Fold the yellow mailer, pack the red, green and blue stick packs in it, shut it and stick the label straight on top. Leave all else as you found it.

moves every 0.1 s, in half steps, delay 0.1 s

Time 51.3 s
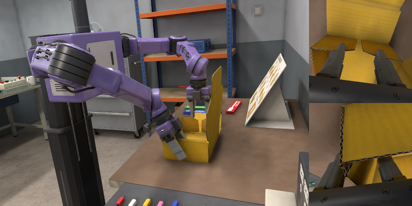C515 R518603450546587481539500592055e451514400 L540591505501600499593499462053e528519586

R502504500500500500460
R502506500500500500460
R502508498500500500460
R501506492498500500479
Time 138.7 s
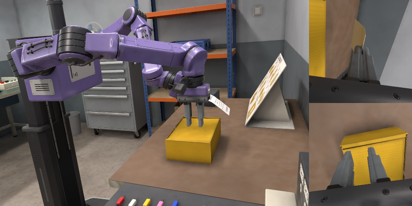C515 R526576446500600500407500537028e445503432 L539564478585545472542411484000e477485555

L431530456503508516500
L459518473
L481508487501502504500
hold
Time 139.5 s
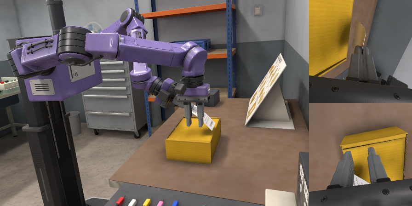C515 R526575446500600500407500537028e445503432 L528569471579553469549415481000e476486552

L485526507
L475542511
R501500504 L472548513
R503504516 L470550514
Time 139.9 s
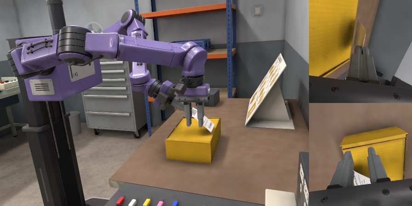C515 R526575446500600500407500537028e445503432 L525573472579553469549415481000e476489551

R508510533 L468548512
R515520560 L472544511
R521528584 L475540511
R526534599 L481534509
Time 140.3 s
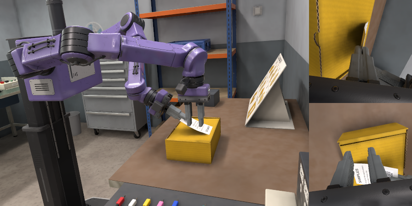C515 R528577452500600500407499537028e449504437 L520581474579553469549415481000e476492549

R526536601e536528565 L485530509
R521542580e528532554 L491520504
R514546552500500498500e519534535
R506544523
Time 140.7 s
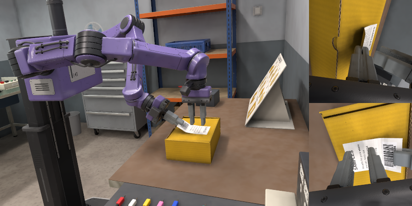C515 R532584468499600500407499537028e454509446 L518586475579553469549415481000e475494547

R501536508
R500528500
R500524500
R500518500
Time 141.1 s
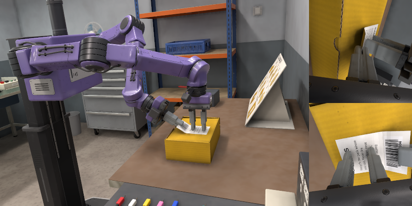C515 R532589469500600500407500537028e454512448 L518586475579553469549415481000e475494547

hold
hold
L500494500500500500518
L498492500
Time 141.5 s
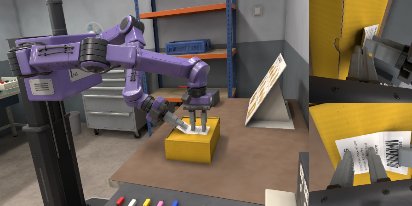C515 R532590469500600500407500537028e455512448 L518586475579553469549415481000e476494547

L496490501
L492488503
L483482507
L471476518
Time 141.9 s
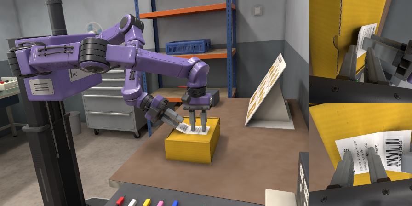C515 R532590469500600500407500537028e455512448 L517584476579553469549415481018e475492548

L467466543500500502500e499452531
R500512500 L476460571
R500500500 L492456599501500504500
R496484501 L505456617
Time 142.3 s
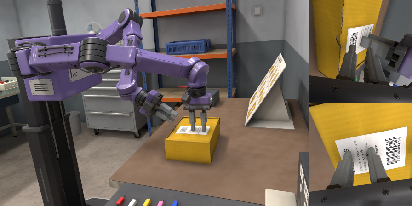C515 R532590469500600500407500537028e455512448 L511579483579553469550415481018e475483554

R481474507 L513458626501500504500e512432598
R462466515 L512460624e508440600
R449482519 L507466604503500504500e504452589
R451500519 L504474581e498464569
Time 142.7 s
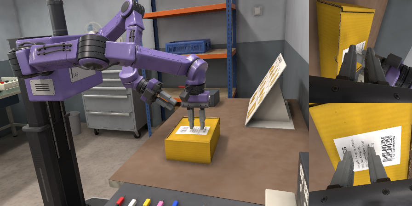C515 R529586471500600500407500537028e452507443 L513572503578555469551416480018e477472570

R466520512 L505486548
R485530505
R496532501
R500528500
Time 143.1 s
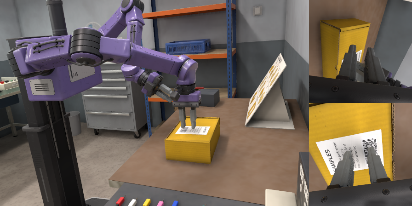C515 R523589473500600500407500537028e451506441 L514569511577556469552417479018e476469576

R498518500
R498512500
R498504500
R498496500
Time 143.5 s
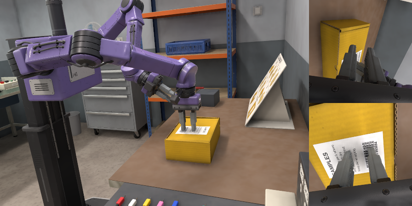C515 R524590473501600500407501537028e451507441 L513569512577556470552417479018e476469576

R498486500
R498478500
R500478500
hold
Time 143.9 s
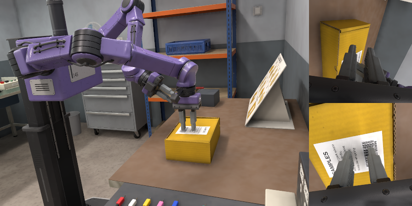C515 R523588473500600500407500537028e451505441 L514569511577556470552417479018e476469576

hold
hold
hold
hold
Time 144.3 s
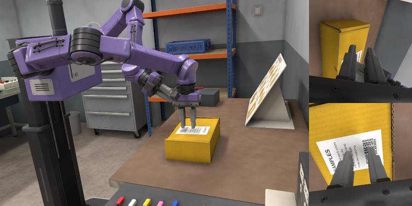C515 R524587473500600500407500537028e451505441 L514569511577556470552417479018e476469576

R498482498500500500540 L501498506500500500540
R495462493500500500540e492484487 L504498511500500500540
R484444468500506500540e476468468 L507496519500500500540
R471438440500510500531e460464446 L509494525500500500535
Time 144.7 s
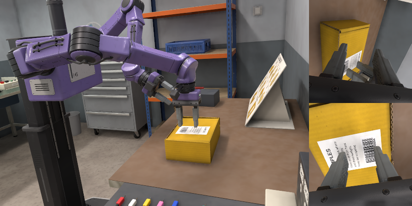C515 R523584472500600500407500537072e449502439 L514569512577556470552417479071e476469577

R458440412500516500500e445460431 L512492530
R451444399500516500500e436464426 L512490532
R449448395500518502500e433468431 L512490532
R449452399500516502500e434472439 L512492530
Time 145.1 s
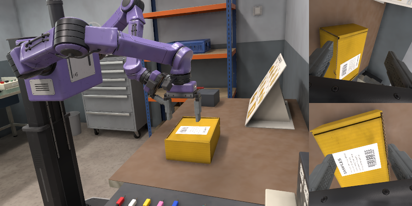C515 R517574458501600500410501544094e439496427 L516568517577556470552417479094e476467582

R456458416500514502500e444480451 L511494526
R466468435500512502500 L508496521
R481482461
R491492481
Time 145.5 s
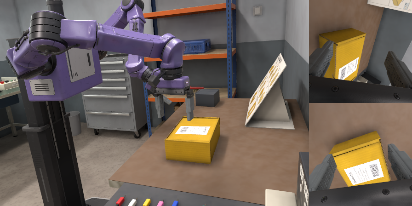C515 R510567445500600501414500551094e431493420 L518567522577556470552417479094e476466586

hold
hold
R500500500
hold
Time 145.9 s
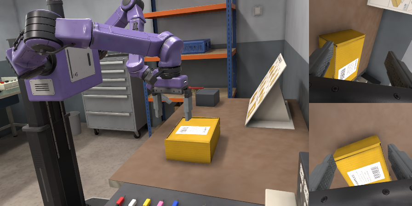C515 R509567444500600500415499552094e431493420 L518567522577556470552417479094e476466586

hold
hold
hold
hold
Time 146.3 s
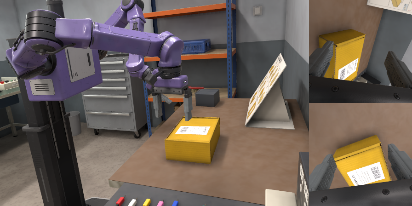C515 R509567443500600500415499552094e431493420 L518567522577556470552417479094e476466586

hold
hold
hold
hold
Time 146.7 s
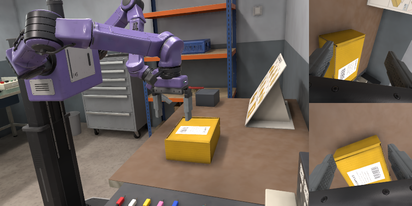C515 R509567444500600500415499552094e431493420 L518567522577556470552417479094e476466586

done
